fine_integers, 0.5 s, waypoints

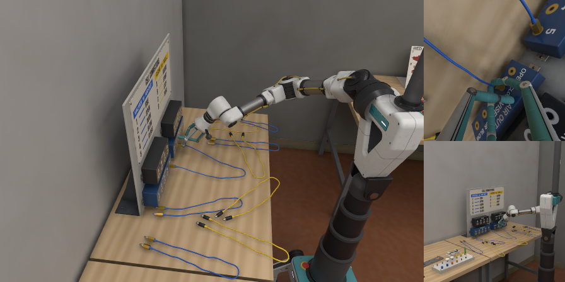R 701 -424 48, 58 -10 -81, 80 -15 59, 27, tips 0 41 169, 6 -6 196, -8 -6 196. Base. Camera 672 849 1052, -7 -79 -61, -100 6 3
70077,-42393,4771,20056,16690,5472,2684,0,4073,16940,594,-641,19581,-780,-625,19608,0,0,0

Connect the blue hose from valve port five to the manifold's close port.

71262,-42625,5083,19810,16464,5794,2630,0,4120,16965,-576,559,19594,831,264,19516,10,3,1
